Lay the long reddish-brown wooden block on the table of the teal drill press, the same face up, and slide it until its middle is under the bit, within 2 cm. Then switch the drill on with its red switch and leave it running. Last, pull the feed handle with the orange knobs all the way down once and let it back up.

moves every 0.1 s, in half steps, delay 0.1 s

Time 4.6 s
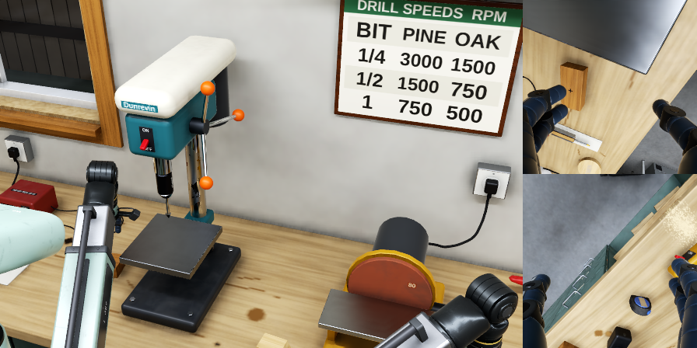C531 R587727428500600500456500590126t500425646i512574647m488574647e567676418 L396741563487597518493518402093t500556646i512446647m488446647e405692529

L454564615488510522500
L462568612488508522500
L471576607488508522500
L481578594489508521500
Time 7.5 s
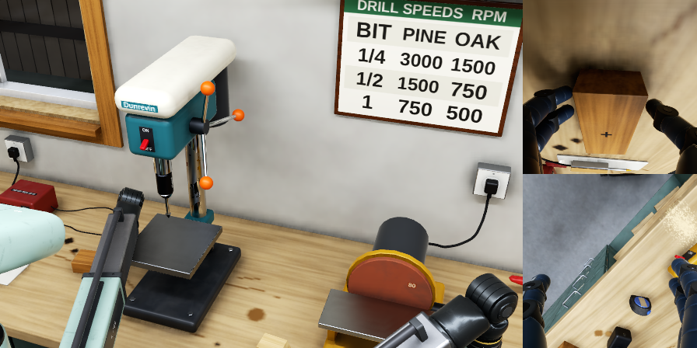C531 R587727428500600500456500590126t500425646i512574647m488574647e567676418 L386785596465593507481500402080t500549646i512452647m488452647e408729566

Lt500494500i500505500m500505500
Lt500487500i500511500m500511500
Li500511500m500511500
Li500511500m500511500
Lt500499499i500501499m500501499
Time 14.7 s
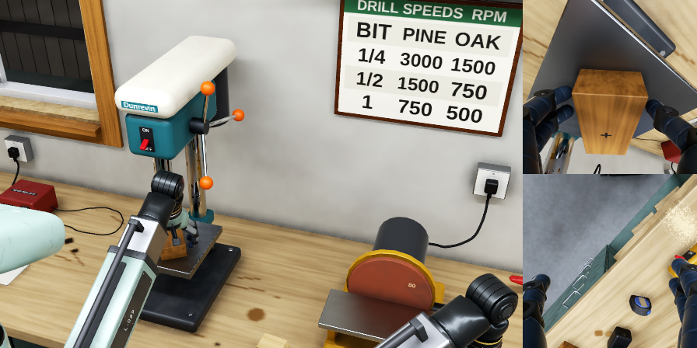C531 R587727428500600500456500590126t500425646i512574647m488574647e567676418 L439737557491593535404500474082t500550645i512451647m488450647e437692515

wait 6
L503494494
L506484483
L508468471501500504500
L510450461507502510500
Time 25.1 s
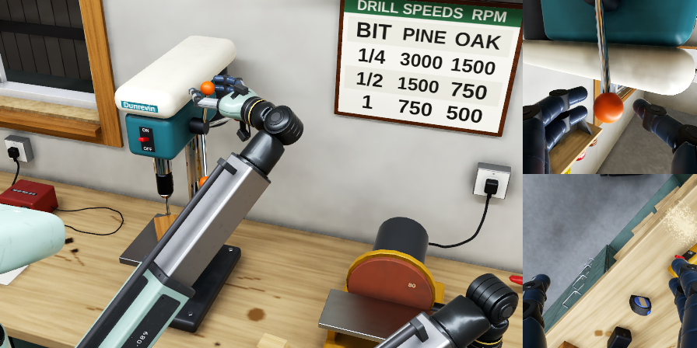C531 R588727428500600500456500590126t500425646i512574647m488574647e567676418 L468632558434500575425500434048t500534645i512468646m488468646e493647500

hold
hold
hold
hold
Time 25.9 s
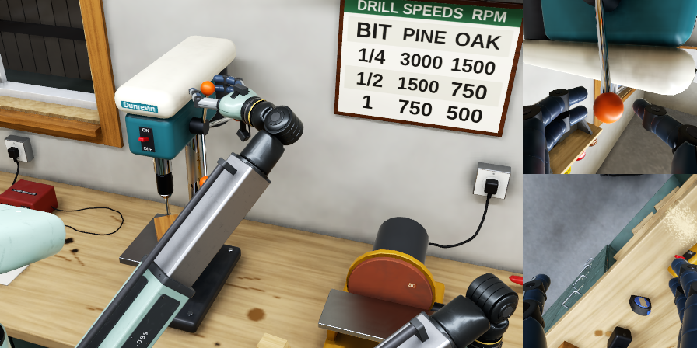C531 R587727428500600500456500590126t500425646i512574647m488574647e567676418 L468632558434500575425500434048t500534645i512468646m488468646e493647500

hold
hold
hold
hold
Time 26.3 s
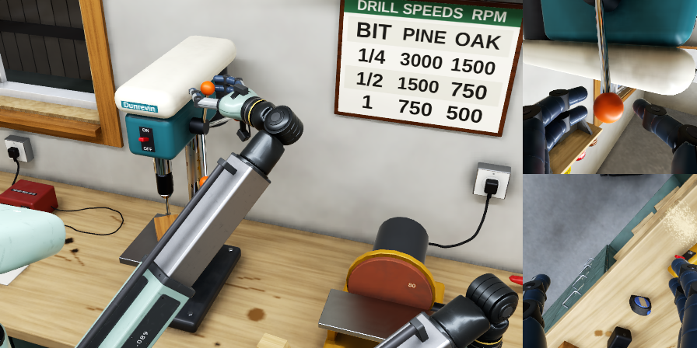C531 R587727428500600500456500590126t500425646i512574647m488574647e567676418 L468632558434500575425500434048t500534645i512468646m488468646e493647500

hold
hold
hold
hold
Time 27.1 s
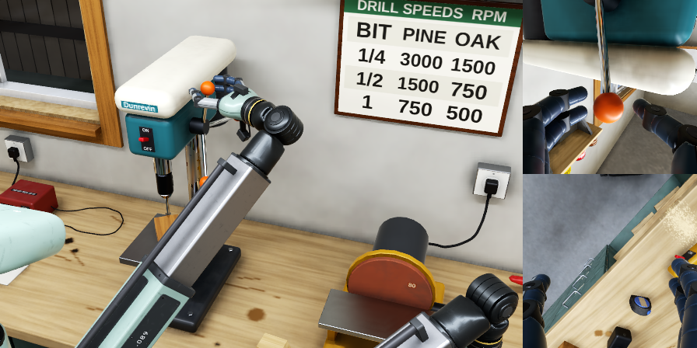C531 R587727428500600500456500590126t500425646i512574647m488574647e567676418 L468632558434500575425500434048t500534645i512468646m488468646e493647500

hold
hold
hold
hold
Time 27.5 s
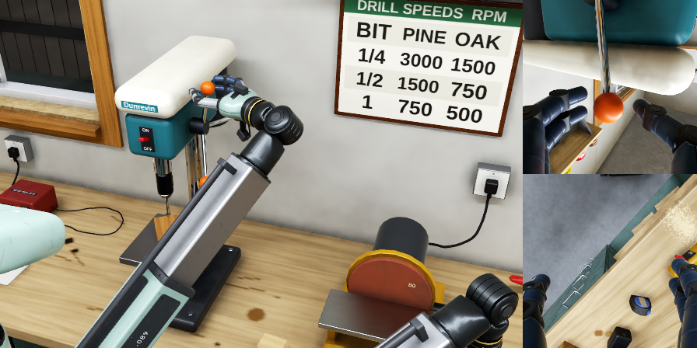C531 R587727428500600500456500590126t500425646i512574647m488574647e567676418 L468632558434500575425500434048t500534645i512468646m488468646e493647500

hold
hold
hold
hold
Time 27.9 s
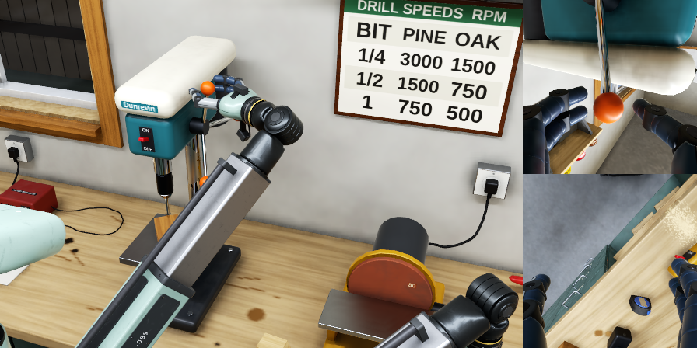C531 R588727428500600500456500590126t500425646i512574647m488574647e567676418 L468632558434500575425500434048t500534645i512468646m488468646e493647500

hold
hold
hold
hold
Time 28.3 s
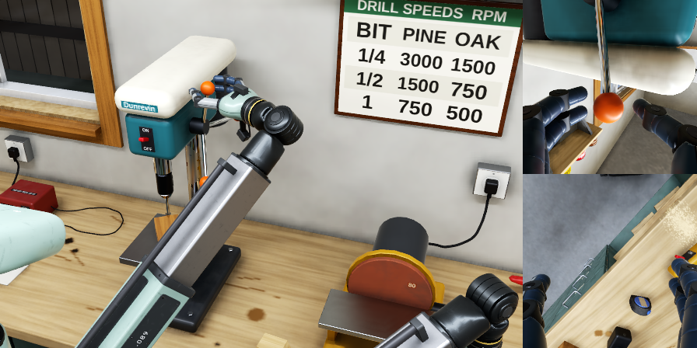C531 R588727428500600500456500590126t500425646i512574647m488574647e567676418 L468632558434500575425500434048t500534645i512468646m488468646e493647500

hold
hold
hold
hold
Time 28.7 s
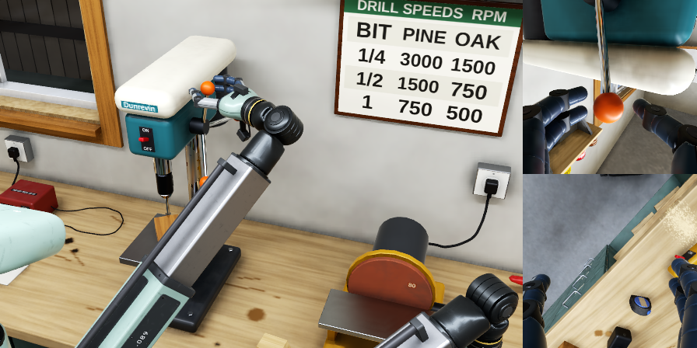C531 R588727428500600500456500590126t500425646i512574647m488574647e567676418 L468632558434500575425500434048t500534645i512468646m488468646e493647500

hold
hold
hold
hold
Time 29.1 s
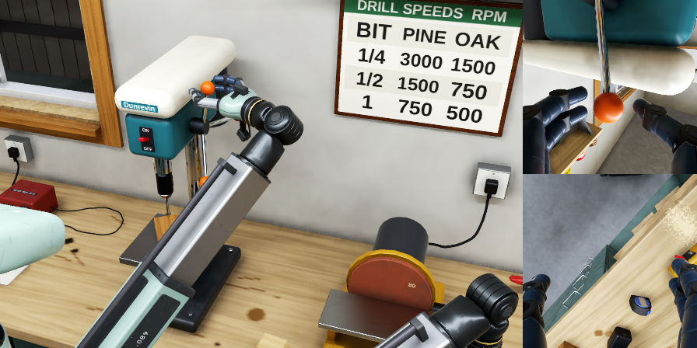C531 R587727428500600500456500590126t500425646i512574647m488574647e567676418 L468632558434500575425500434048t500534645i512468646m488468646e493647500

hold
hold
hold
hold
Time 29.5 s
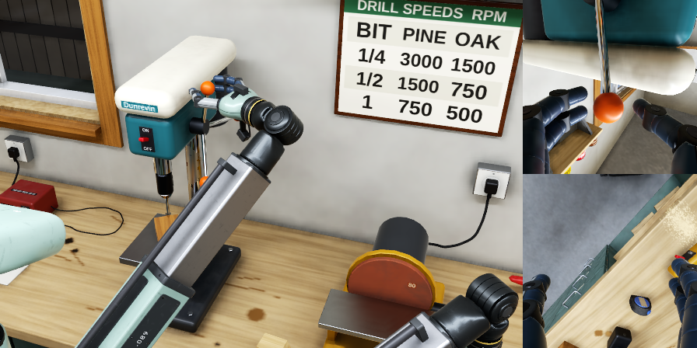C531 R587727428500600500456500590126t500425646i512574647m488574647e567676418 L468632558434500575425500434048t500534645i512468646m488468646e493647500

hold
Lt500490500i500510500m500510500
L500500500t500489500i500512500m500512500
Lt500489500i500512500m500512500
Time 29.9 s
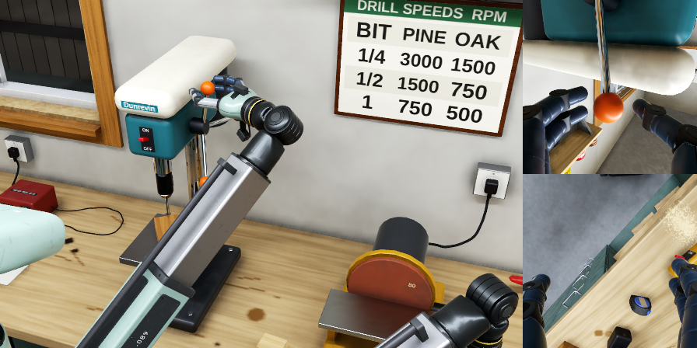C531 R587727428500600500456500590126t500425646i512574647m488574647e567676418 L468632558434500575425500434045t500532645i512470646m488470646e493647500

Lt500489500i500511500m500511500
Lt500497499i500502499m500502499
Lt500493497i500505498m500505498
Lt500487494i500509496m500509496
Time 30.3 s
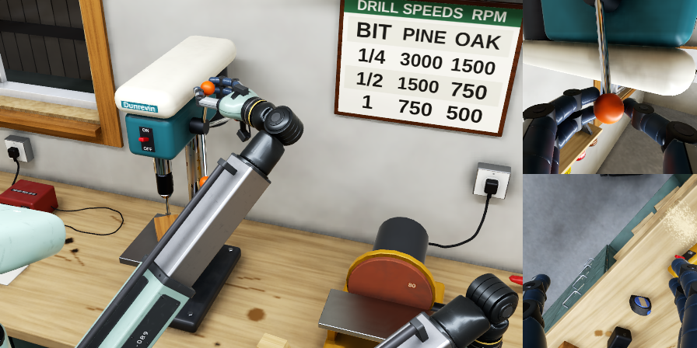C531 R588727428500600500456500590126t500425646i512574647m488574647e567676418 L468632558434500575425500434024t500522646i512481647m488480647e493648500

Lt500486495i500510497m500510497
Li500510497m500511497
L501498499i500510497
hold
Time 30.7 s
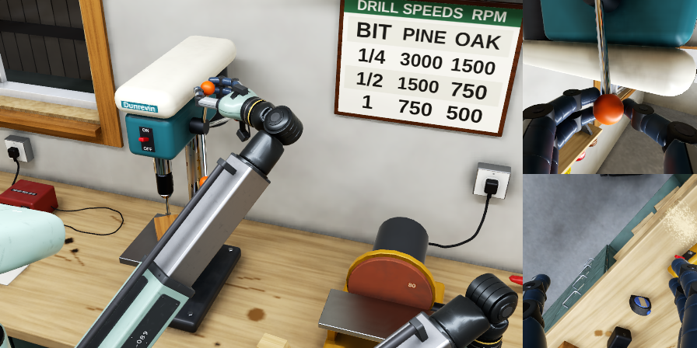C531 R587727428500600500456500590126t500425646i512574647m488574647e567676418 L468632558434500575425500434022t500520645i512482646m488481646e493648500

hold
hold
hold
L500500494504500499500
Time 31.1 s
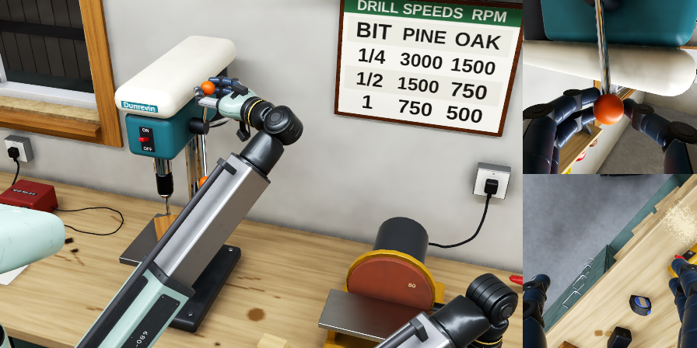C531 R587727428500600500456500590126t500425646i512574647m488574647e567676418 L468632558434500575425500434021t500520645i512482646m488481646e493648500

L498504486513500496500
L492510474523500492500
L488516464531500490500
L487522460539500489500
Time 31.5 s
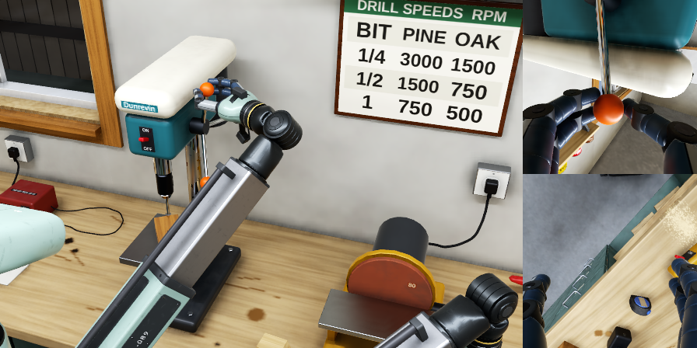C531 R587727428500600500456500590126t500425646i512574647m488574647e567676418 L467633556434497575425506434021t500520645i512482646m488481646e492650499

L487526457541500486500
L487530460543500484500
L489534461543500484500
L490536463543500484500
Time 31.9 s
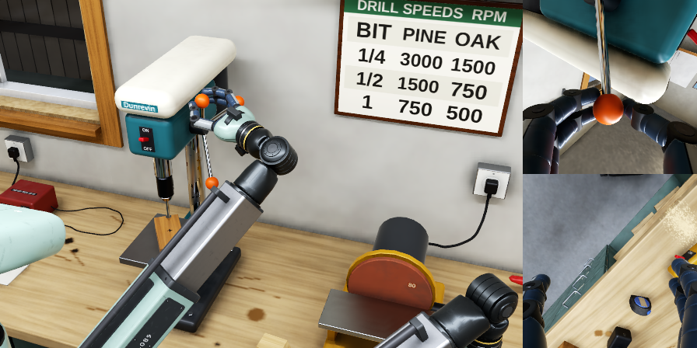C531 R587727428500600500456500590126t500425646i512574647m488574647e567676418 L465637550433484573426527438021t500520645i512482646m488481646e489661493

L490538466541500486500
L491540470541500486500
L492542471543500487500
L492544474544500486500
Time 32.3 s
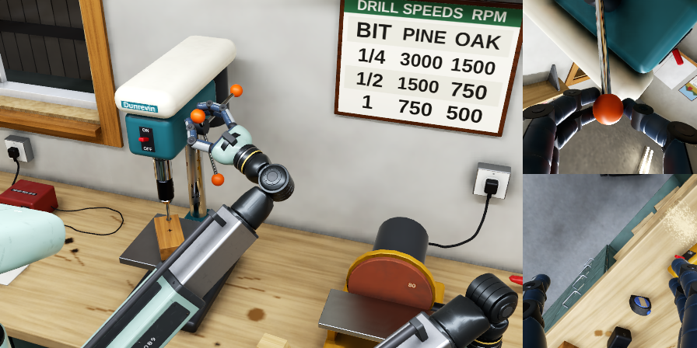C531 R587727428500600500456500590126t500425646i512574647m488574647e567676418 L463643544432472567430549448021t500520645i512482646m488481646e487674490

L494546479543500484500
L495548480543500484500
L496548484541500486500
L496550487541500486500
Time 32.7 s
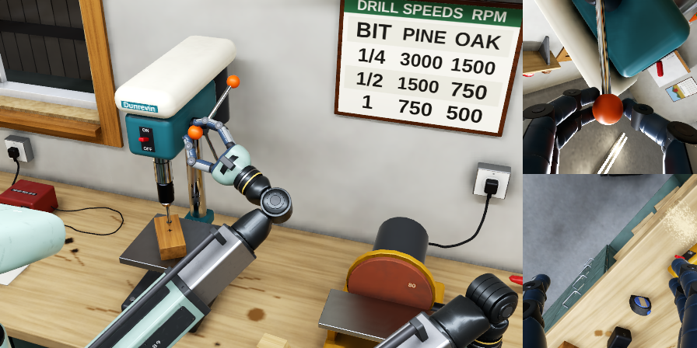C531 R587727428500600500456500590126t500425646i512574647m488574647e567676418 L461651540429462559435566464021t500520645i512481646m488481646e487686491

L499550490543500484500
L499550493540500484500
L500546497539500486500
L501540499534498487500
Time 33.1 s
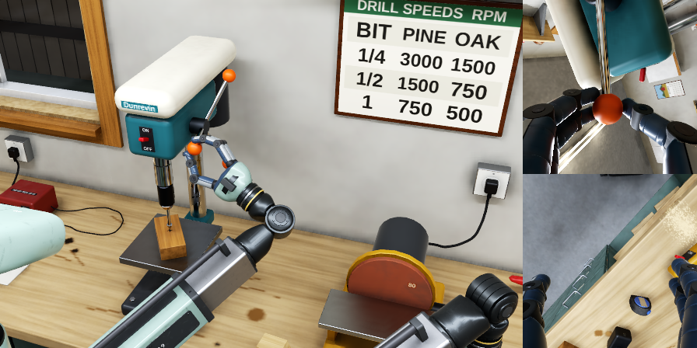C531 R587727428500600500456500590126t500425646i512574647m488574647e567676418 L461660538425455548441579483021t500520645i512481646m488481646e488696495

L501534501529498490500
L501524501520500492500
L501514499
hold
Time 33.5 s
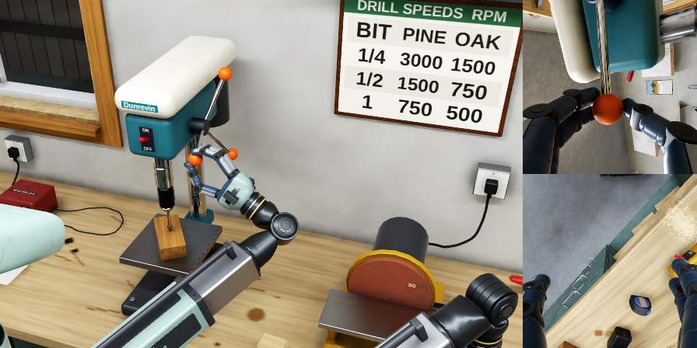C531 R587727428500600500456500590126t500425646i512574647m488574647e567676418 L461666538422451539446584497021t500519645i512481646m488480647e490703499

Lt500489496i500512496m500514495
hold
hold
hold
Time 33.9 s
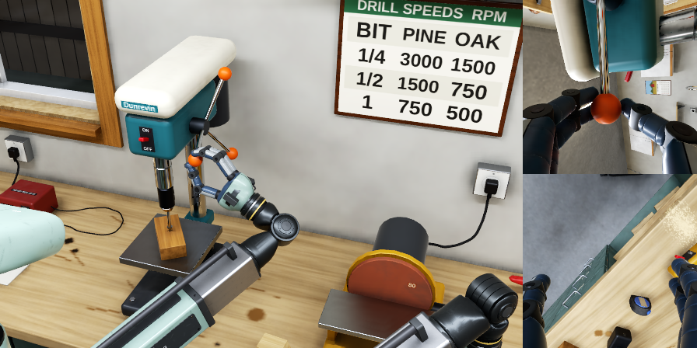C531 R587727428500600500456500590126t500425646i512574647m488574647e567676418 L461666538422451539447585499021t500518644i512480647m488479647e490703500

hold
hold
hold
hold
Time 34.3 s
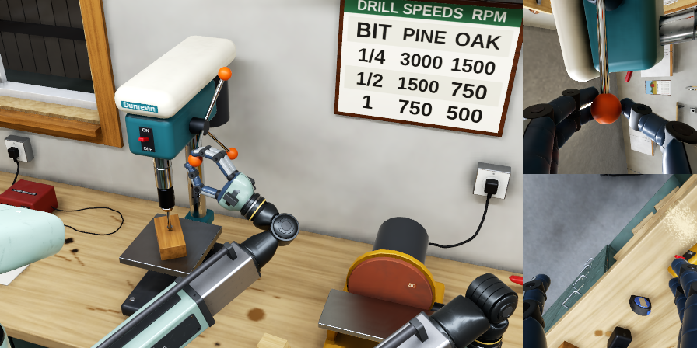C531 R587727428500600500456500590126t500425646i512574647m488574647e567676418 L461666538422451539447585499021t500518645i512480647m488479647e490703500

hold
hold
hold
hold
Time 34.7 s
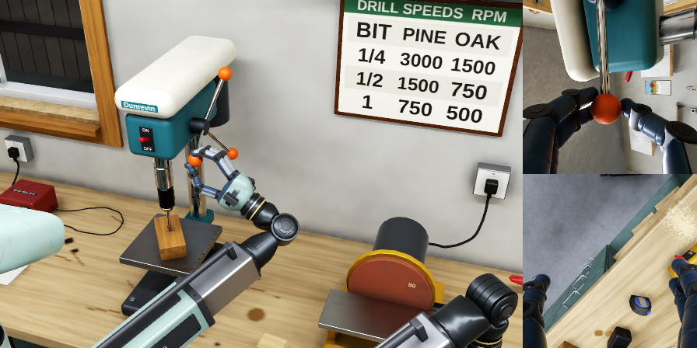C531 R587727428500600500456500590126t500425646i512574647m488574647e567676418 L461666538422451539447585499021t500518645i512480647m488479647e490703500

hold
hold
hold
hold
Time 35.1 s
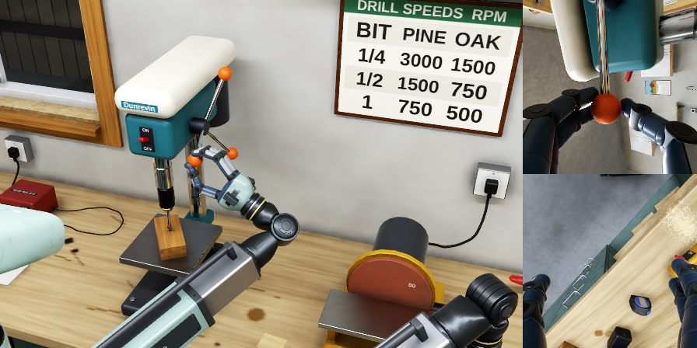C531 R587727428500600500456500590126t500425646i512574647m488574647e567676418 L461666538422451539447585499021t500518645i512480647m488479647e490703500

hold
L501500499
L500492497489500502500
L502478496479498506500
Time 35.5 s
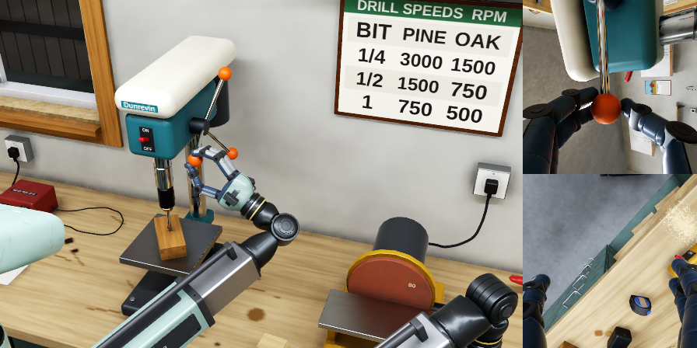C531 R587727428500600500456500590126t500425646i512574647m488574647e567676418 L461666538422451539447585499021t500518645i512480647m488479647e490703500

L502462496469500510500
L500452497460500513500
L501446499454500515500
L503444503453500517500
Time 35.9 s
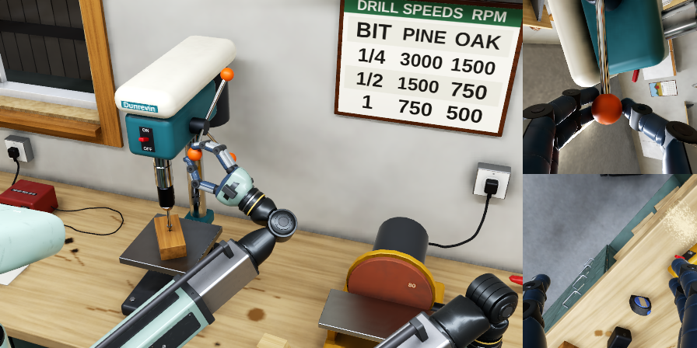C531 R587727428500600500456500590126t500425646i512574647m488574647e567676418 L461661538424454546443581486021t500519645i512481646m488480647e488698496

L504444507453500517500
L505444511454500515500
L508446514453500517500
L508446517453500517500
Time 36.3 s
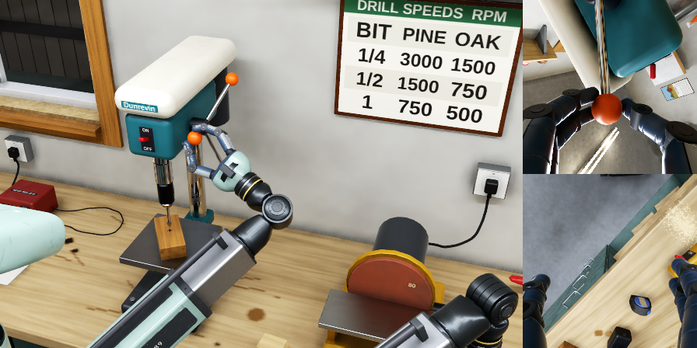C531 R587727428500600500456500590126t500425646i512574647m488574647e567676418 L461652539428461558436568465021t500519645i512481646m488480647e487687491

L509448522453500517500
L510450526453500517500
L512452527453500517500
L513454532453500517500
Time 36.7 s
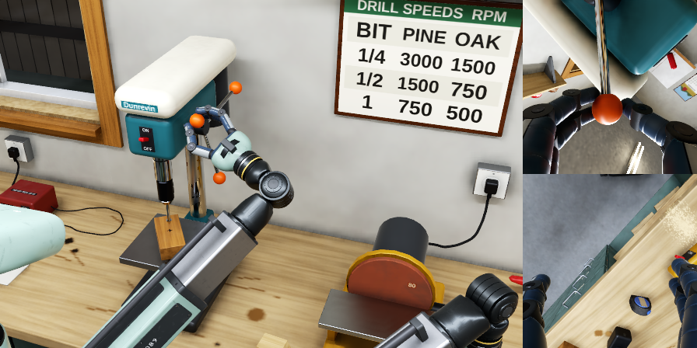C531 R587727428500600500456500590126t500425646i512574647m488574647e567676418 L463644543431472567430550449021t500519645i512481646m488480646e488674491

L513456534453500517500
L513460537453500517500
L516464540454502515500
L516466540454502515500
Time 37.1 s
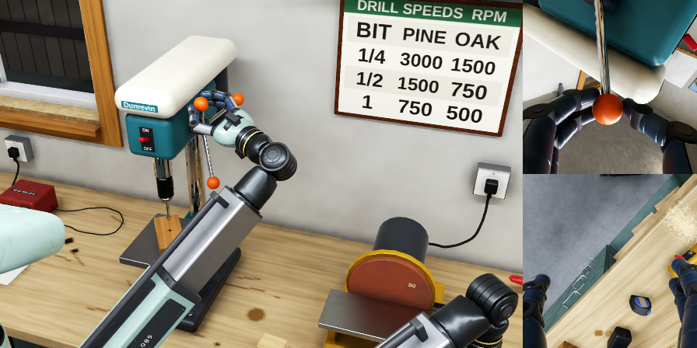C531 R587727428500600500456500590126t500425646i512574647m488574647e567676418 L465637550433485573427527438021t500519645i512481646m488481646e490661494

L514472539459500514500
L513478532467500512500
L508486520480500508500
hold
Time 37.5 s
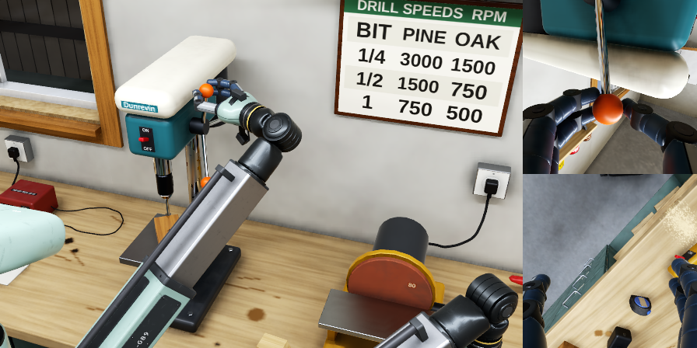C531 R587727428500600500456500590126t500425646i512574647m488574647e567676418 L467632557434498575425504434021t500519645i512481646m488481646e492649499

hold
hold
hold
hold
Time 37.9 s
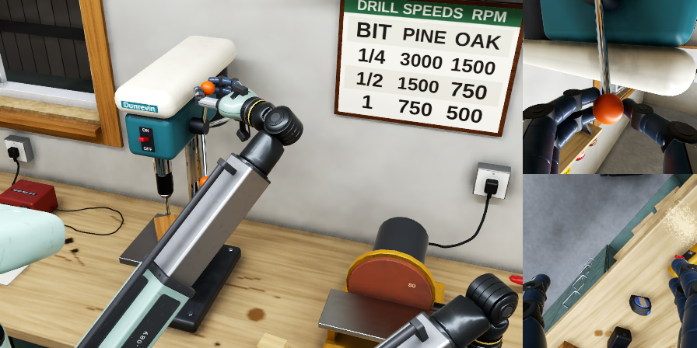C531 R587727428500600500456500590126t500425646i512574647m488574647e567676418 L468632558434500575425500434021t500520645i512482646m488481646e493648500

hold
hold
hold
hold
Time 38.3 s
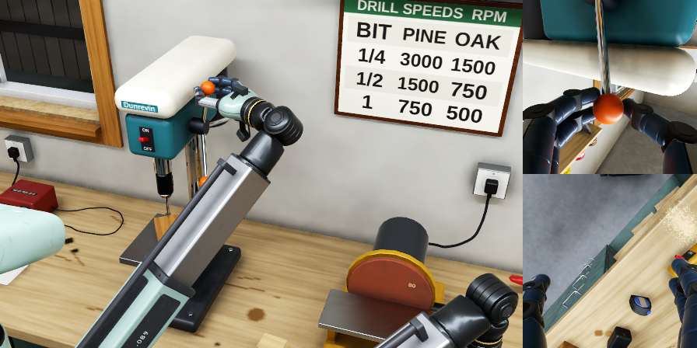C531 R587727428500600500456500590126t500425646i512574647m488574647e567676418 L468632558434500575425500434021t500520645i512482646m488481646e493648500

hold
Lt500492498i500507498m500508497
Lt500498499i500502499m500502499
Lt500501500i500499500m500499500
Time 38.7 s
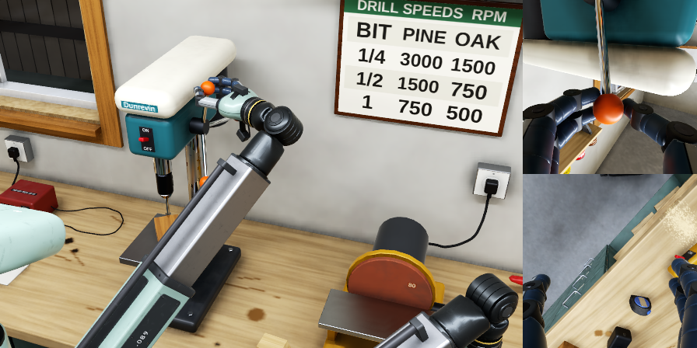C531 R587727428500600500456500590126t500425646i512574647m488574647e567676418 L468632558434500575425500434021t500520645i512482646m488481646e493648500

Lt500503500i500496500m500496500
Lt500505500i500494500m500494500
Lt500519500i500480500m500481500
Lt500516500i500483500m500484500
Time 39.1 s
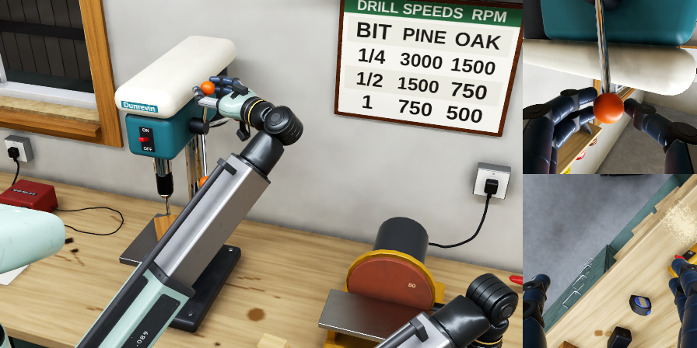C531 R587727428500600500456500590126t500425646i512574647m488574647e567676418 L468632558434499575425500434028t500524645i512478646m488478646e493648500

Lt500511500i500488500
Li500496500
hold
hold
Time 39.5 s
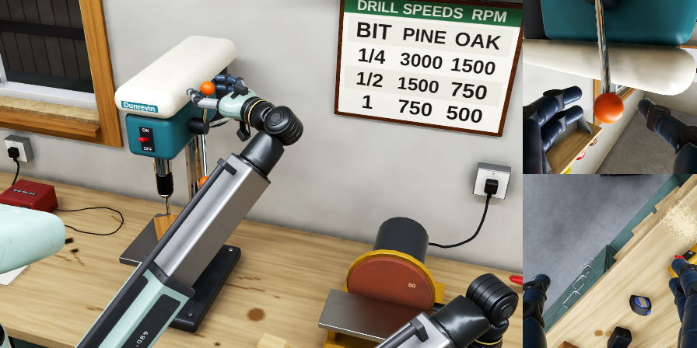C531 R588727428500600500456500590126t500425646i512574647m488574647e567676418 L468632558434499575425500434059t500539645i512462647m488463646e493648500

hold
hold
hold
L502498496
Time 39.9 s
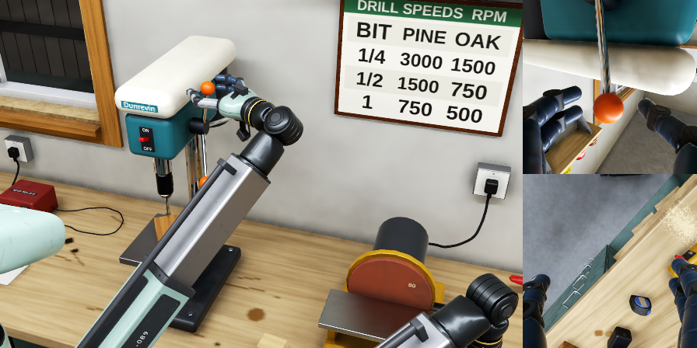C531 R588727428500600500456500590126t500425646i512574647m488574647e567676418 L468632558434500575425500434060t500539645i512462647m488462646e493648500

L510498488
L521498475
L537500457
L550500442
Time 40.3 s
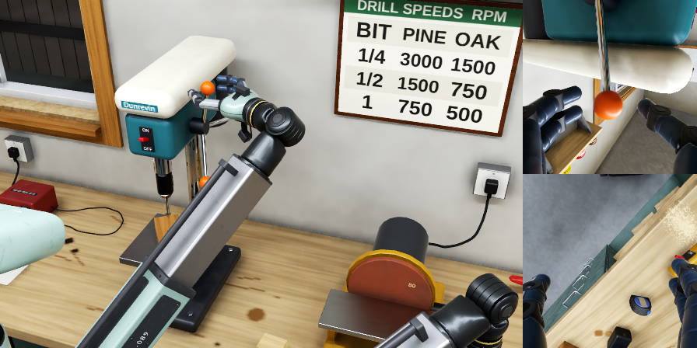C531 R587727428500600500456500590126t500425646i512574647m488574647e567676418 L469632556434500575425500434060t500539645i512462647m488462646e494648499

L562498428
L565498429
L554498438
L540498455
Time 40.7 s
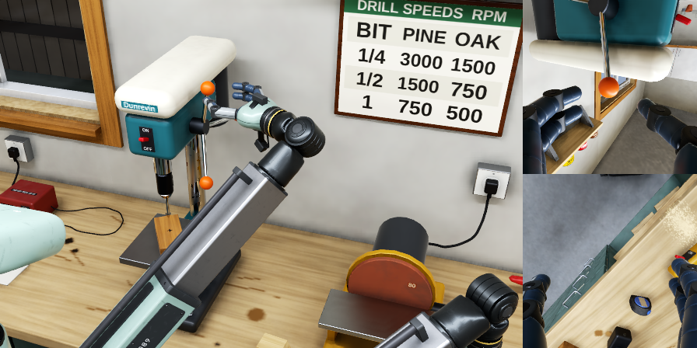C531 R588727428500600500456500590126t500425646i512574647m488574647e567676418 L479632545434499575425500434060t500539645i512462647m488462646e502648489

L522498474
hold
hold
hold
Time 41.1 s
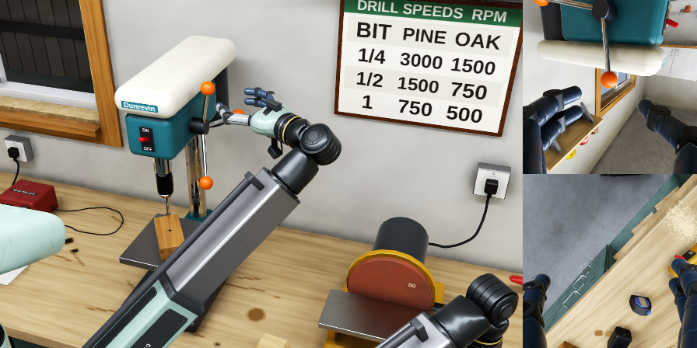C531 R588727428500600500456500590126t500425646i512574647m488574647e567676418 L484632539434499575425500434060t500539645i512462647m488462646e507647484

hold
hold
hold
hold
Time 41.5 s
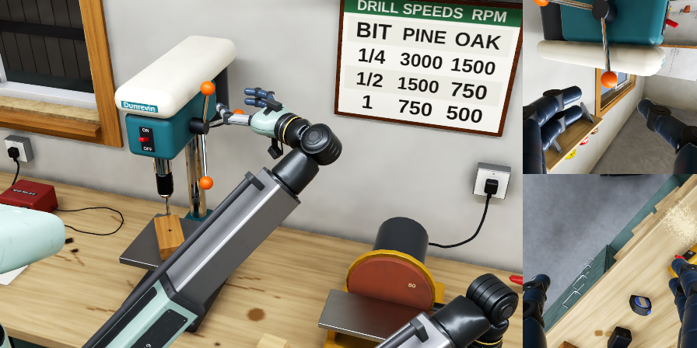C531 R588727428500600500456500590126t500425646i512574647m488574647e567676418 L484632539434499575425500434060t500539645i512462647m488462646e507647484

hold
hold
hold
hold
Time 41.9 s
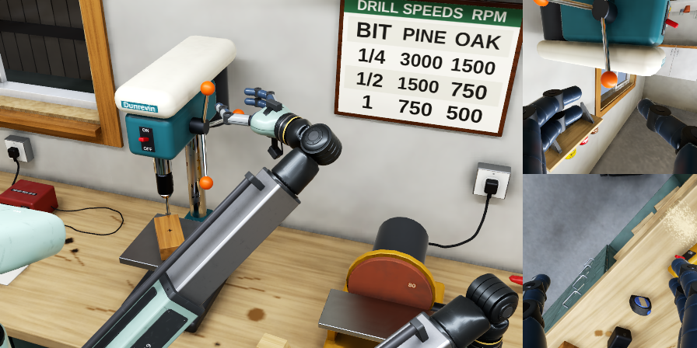C531 R588727428500600500456500590126t500425646i512574647m488574647e567676418 L484632539434499575425500434060t500539645i512462647m488462646e507647484

hold
hold
hold
hold
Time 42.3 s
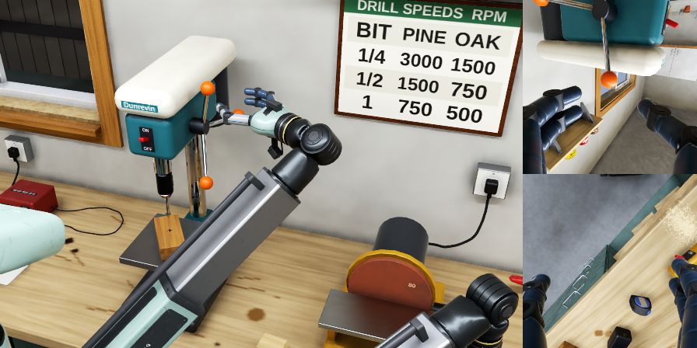C531 R588727428500600500456500590126t500425646i512574647m488574647e567676418 L484632539434499575425500434060t500539645i512462647m488462646e507647485

hold
hold
hold
hold
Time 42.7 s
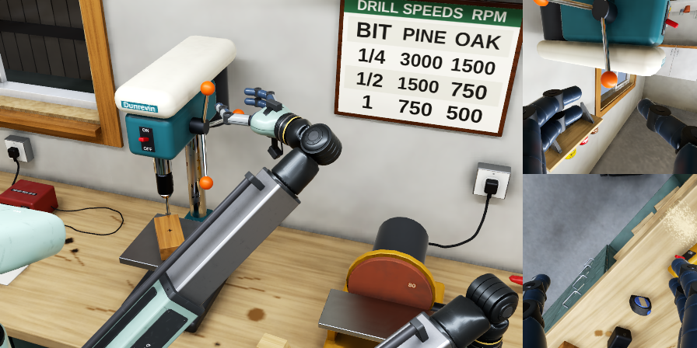C531 R588727428500600500456500590126t500425646i512574647m488574647e567676418 L484632539434499575425500434060t500539645i512462647m488462646e507647485

hold
hold
hold
hold
